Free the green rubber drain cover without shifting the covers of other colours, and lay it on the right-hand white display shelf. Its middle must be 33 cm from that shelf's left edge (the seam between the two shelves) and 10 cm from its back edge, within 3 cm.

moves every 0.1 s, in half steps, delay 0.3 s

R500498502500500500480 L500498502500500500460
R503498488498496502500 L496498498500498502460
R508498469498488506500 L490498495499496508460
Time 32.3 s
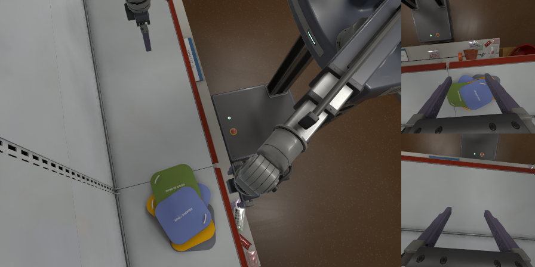C572 R464692394500600500524500403080e487630403 L533692270500600500524500403080e550630288

R514498445497480512500 L481496489497492514500
R517496425495472516500 L477496487495490518500
R520494412493468516500 L471494484493488520460
R520494408491466517500 L471492484493488520460
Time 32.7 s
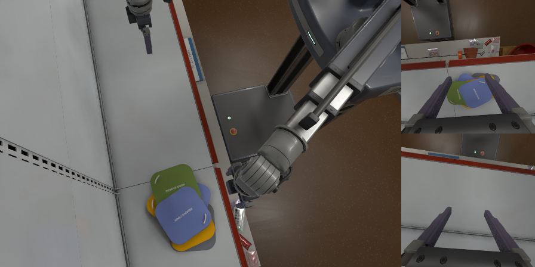C572 R465692390497600499529500404076e489630401 L531692269497600499526500403076e550630288

R520492408489466517500 L469490482491488521460
R520490408487466517500 L469488482491488521460
R520488408487466517500 L469486484491488521463
R520488410487466515500 L471484484491488521500
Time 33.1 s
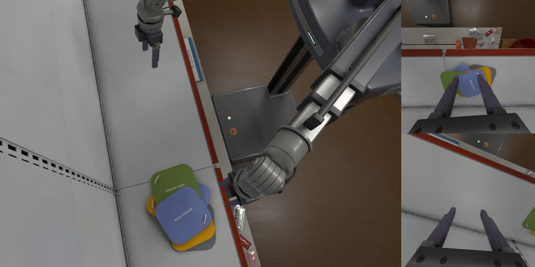C572 R469692372487599493549500413060e498630391 L526691266484598495534500406040e552630288

R520486410487466515500 L471482484491488521500
R520486410485466513500 L471480484491488521500
R520484410485466513500 L469480484489488519500
R520482410483466511500 L469478484489488519500
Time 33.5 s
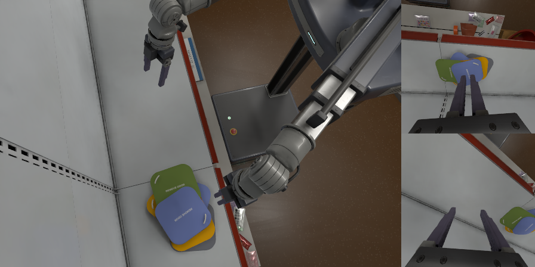C572 R473690354479596481568500427060e506630381 L519689262471595487541500409005e554630289

R522480408483466511500 L469476484489488519500
R520480408483466509500 L471474484489488521500
R520478408483466509500 L469472484487488519500
R518476411480466507500 L469470484487488519500
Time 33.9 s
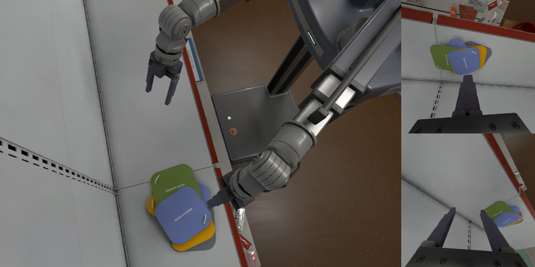C572 R477687335477591466584500445060e510630374 L513685258460589478549500413000e555630291

R520474410480466507500 L469470486487488519500
R520474410480466505500 L469468486487488519500
R522472408480466505500 L469466484487488519500
R520472408480466503500 L469464482485488517500
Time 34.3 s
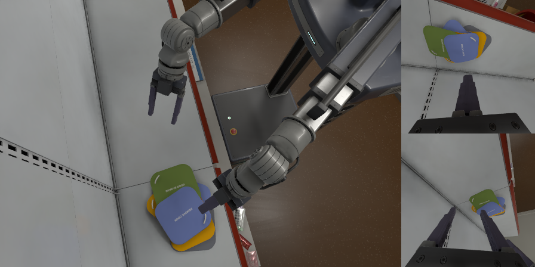C572 R481683317482585450594500466060e511630366 L507680255451581467556500417000e555630293

R518472415480468501500 L471466484485488517500
R519472419482470501500 L473466486487488515500
R516474433484474501500 L477470489489490513500
R513478447488480499500 L481474491491494511500
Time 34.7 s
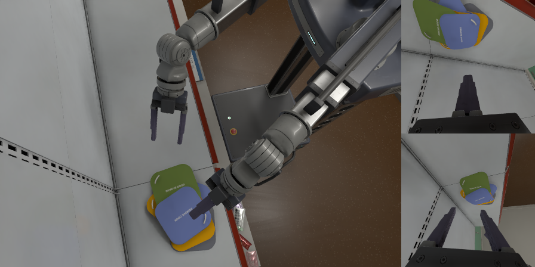C572 R485678298493577437599500489060e508630357 L501674251445571456563500422000e553630296

R508486467492488499500 L488482497494496506500
R503492488496494500500
R502496500498498500500
R500496504
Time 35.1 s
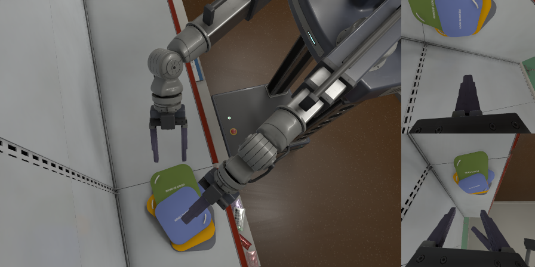C572 R488674285504571429600500505060e503629348 L497669249443563448567500426000e551629298

hold
hold
hold
hold
R500498504 L502496502
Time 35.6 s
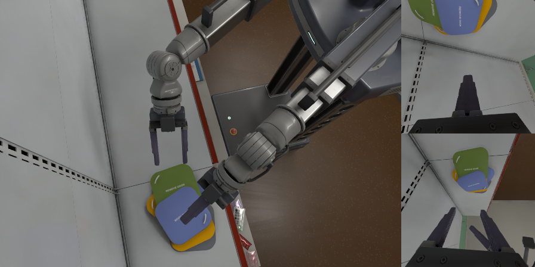C572 R488673284505570428600500507060e503629347 L496669248443562447568500426000e551629299

hold
L500496502500500500500
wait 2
L500498502
R500504502e500506500 L500504502e500506502
R500514502e500518500 L500514502e502518502
R500526502e500530500 L500526502e502530502
R500538502e500538500 L500538502e500538500
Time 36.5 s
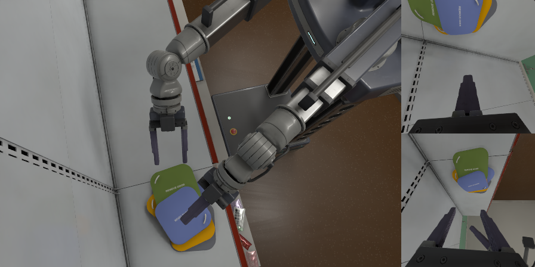C572 R488673284505570429600500507060e503629347 L496669248442562447568500426000e551629299

R500548502e500546498 L500548502e500546500
R500558502e500548494 L500556502e498548498
R500556502e500548494 L500556502e498548498
R500554502e500548496 L500554502498500502500e498548498
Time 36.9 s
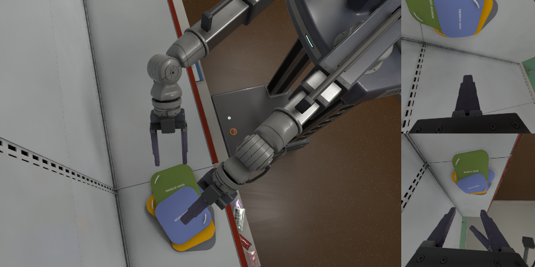C572 R488678284505570429600500507060e503634347 L496674248443562447568500426000e551634299

R500554504e500548498 L500554504e500548500
R500554502e500548498 L500552504e500548500
R500552502e500548498 L500550502e500548500
R500550502e500548500 L500548502e500548500
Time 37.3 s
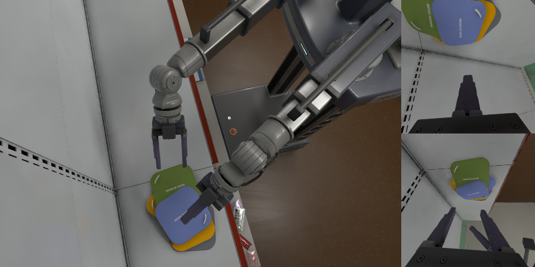C572 R488689284505571430600500507060e502644347 L496685248443564448568500426000e550644298

R500552502e500548500 L502552502e500548498
R500552502e500548500 L502552502e500548500
R500554502e500548498 L500552502e498548498
R500554502e500548498 L500552502e498548498
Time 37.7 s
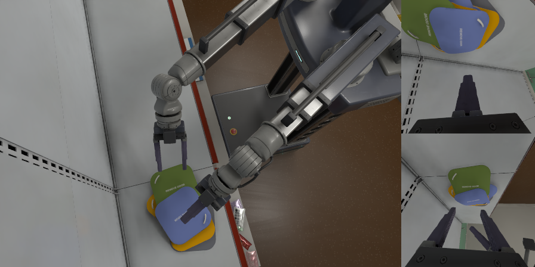C572 R488699284505571430600500507060e502654346 L496694249443563448568500426000e550654298

R500552502e500548500 L500552502e498548500
R500552502e500548500 L500552502e500548500
R500552502e500548500 L500550502e500548500
R500550502e500548500 L500550502e500548500
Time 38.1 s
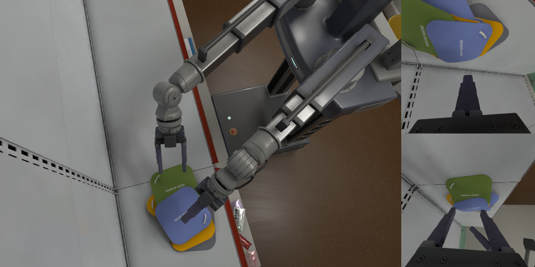C572 R488709284505571430600500507060e502665346 L496705249443564448568500426000e550665298

R500544502e500548504 L500544502e502548502
R500534502e500544506 L500534502e504544504
R500522502e500528504 L500520502e502528502
L500506502
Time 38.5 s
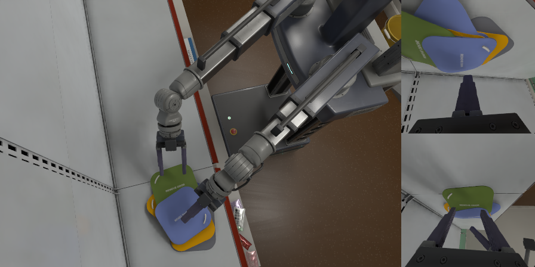C572 R488719284505571430600500507060e502675346 L496714249443563448568500426000e550675298

R500498502
hold
hold
hold
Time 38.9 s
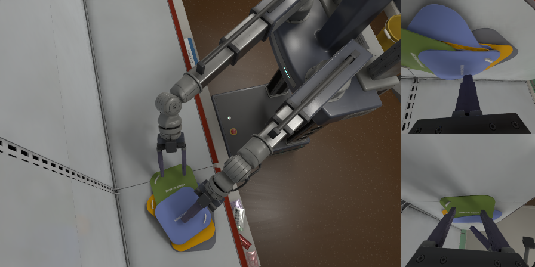C572 R488724284505570428600500507060e502681347 L496720249442562447568500426000e551681299

R500500502 L500500502
R500504502502500500500 L500504502502500498500
R500506502506500500500 L500508500504500496500
R502508500506500502500 L500508500506500494500
R502508500506500502500 L500508500
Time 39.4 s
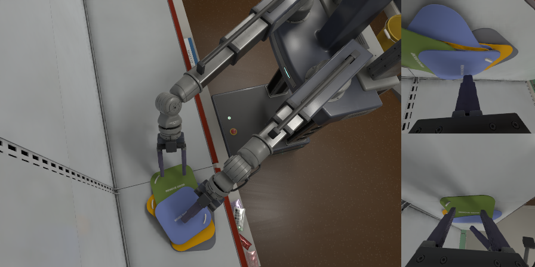C572 R488725284505570429600500507060e502681347 L496720249442562447568500426000e551681299

R502508502506500500500 L502508502504500496500
R500508502506500500500 L502510502504500494500
R500508502506500502500 L500510502506500494500
R500506500506500502500 L500508502506500496500
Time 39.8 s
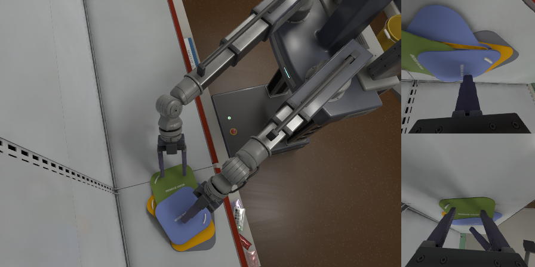C572 R488726284504573432600500507060e503681345 L496722248445566449568500426000e550681298

R500506500506500500500 L500508500504500496500
R502506502506500500500 L500508500504500496500
R502508502508500499500 L500508502504500496500
R500508502508500501500 L500508502504500496500
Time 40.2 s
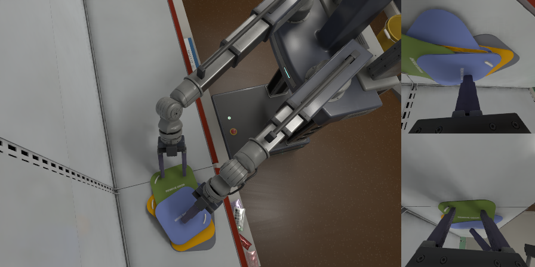C572 R488728284504576435600500507060e503681343 L497724248447569451568500426000e548681296

R500510502508500501500 L500510502504500494500
R500498500498500500500 L498498500500500500500
L500498500498500502500
hold
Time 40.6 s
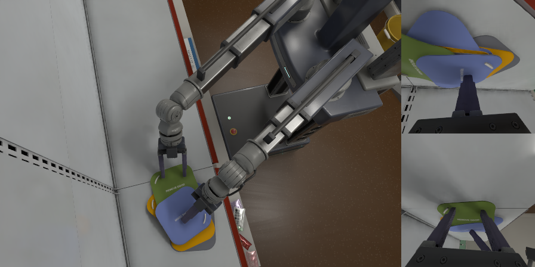C572 R488729284504578438600500506060e502680341 L496725248449572453568500426000e547680295

L500498502
hold
hold
R500504502504500500500 L500502500502500498500
R500506502506500500500 L500506500
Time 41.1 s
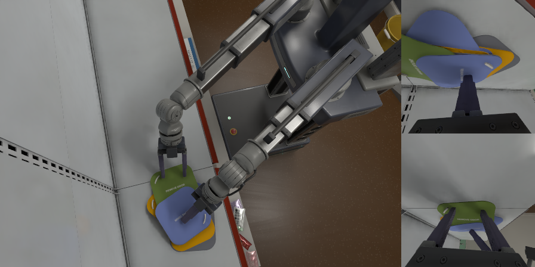C572 R488729284504578437600500506060e503680342 L496725248448571452568500426000e547680295

R500508502 L500506500502500498500
L500506500502500498500
hold
hold
R500508502504500500490
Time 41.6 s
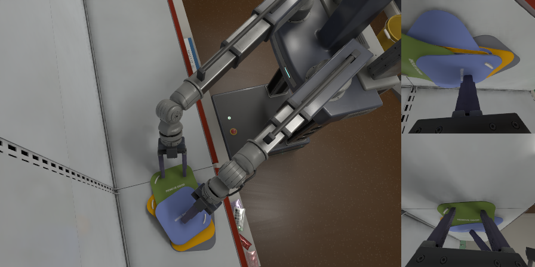C572 R488729284504578438600500506060e502680341 L496725248449572453568500426000e547680294

R500508502504500500490
R500508502504500500490
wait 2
R498506500504500500490
R498506500504498500490
R498506500506498500490 L500504500
